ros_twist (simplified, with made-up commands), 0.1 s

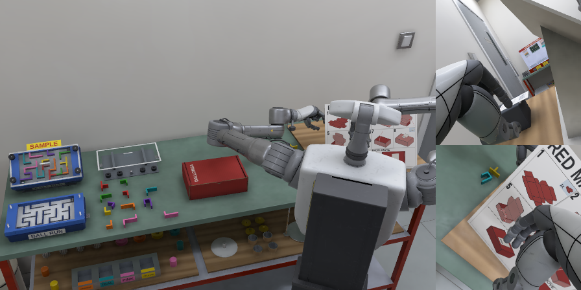R 517 -24 192, -27 -23 -94, 71 61 -35, 59, tips 12 13 134, 25 88 136, 6 89 135, -11 89 131. L 716 160 122, 36 -58 -73, -48 56 -68, 14, tips 15 -29 134, 17 -71 135, 7 -47 80, -11 -44 71. Base. Camera -1180 51 1274, 78 25 -57, 32 -95 1

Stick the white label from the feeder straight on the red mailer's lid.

right_twist: {linear: {x: 0.000, y: 0.000, z: 0.000}, angular: {x: 0.00, y: 0.00, z: 0.00}}
right_gripper: {position: 0.059}
right_thumb: {thumb_x: 0.000, thumb_y: 0.000, thumb_z: 0.000}
right_index: {index_x: 0.000, index_y: 0.000, index_z: 0.000}
right_middle: {middle_x: 0.000, middle_y: 0.000, middle_z: 0.000}
right_ring: {ring_x: 0.000, ring_y: 0.000, ring_z: 0.000}
left_twist: {linear: {x: 0.134, y: -0.159, z: -0.063}, angular: {x: 0.04, y: -0.02, z: -0.10}}
left_gripper: {position: 0.017}
left_thumb: {thumb_x: 0.000, thumb_y: 0.000, thumb_z: 0.000}
left_index: {index_x: 0.000, index_y: 0.000, index_z: 0.000}
left_middle: {middle_x: 0.000, middle_y: 0.000, middle_z: 0.000}
left_ring: {ring_x: 0.000, ring_y: 0.000, ring_z: 0.000}
cmd_vel: {linear: {x: 0.000, y: 0.000}, angular: {z: 0.00}}
